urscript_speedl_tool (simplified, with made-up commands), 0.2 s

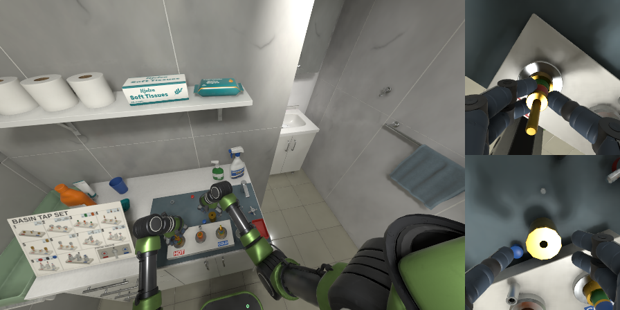R -113 798 392, 2 100 1, 99 -2 -12, 58, tips 0 -38 146, 12 37 147, -12 37 147. L -259 788 266, -7 100 -2, 75 7 66, 10, tips 0 12 143, 12 -14 146, -12 -16 146. Base. Camera 1792, 0 69 73, 100 0 0

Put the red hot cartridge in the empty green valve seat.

right: speedl(in_tool([0.000, -0.002, 0.001, 0.00, 0.00, 0.00]), a=5)
right: rq_move(138)
right: set_thumb([0.000, 0.000, 0.000])
right: set_index([0.000, 0.000, 0.000])
right: set_middle([0.000, 0.000, 0.000])
left: speedl(in_tool([0.001, -0.002, -0.059, 0.00, 0.00, 0.00]), a=5)
left: rq_move(227)
left: set_thumb([0.000, 0.013, 0.003])
left: set_index([0.000, -0.016, 0.002])
left: set_middle([0.000, -0.014, 0.002])
set_base([0.000, 0.000, 0.00])
